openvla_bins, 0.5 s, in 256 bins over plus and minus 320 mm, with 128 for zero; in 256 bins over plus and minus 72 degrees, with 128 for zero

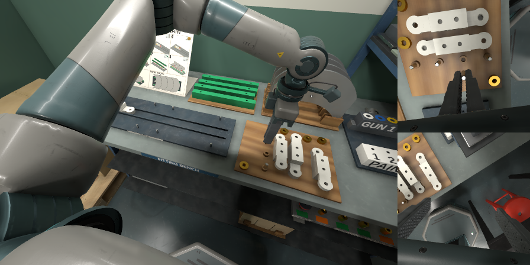R 412 40 233, 12 65 75, 52 60 -61, 128. L 226 17 548, 0 67 74, -31 70 -64, 8. Base. Head 26 48. Camera 512, 0 -67 -74

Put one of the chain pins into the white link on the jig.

128 128 128 128 128 128 255 84 114 140 128 128 128 0 128 128 128 128 128
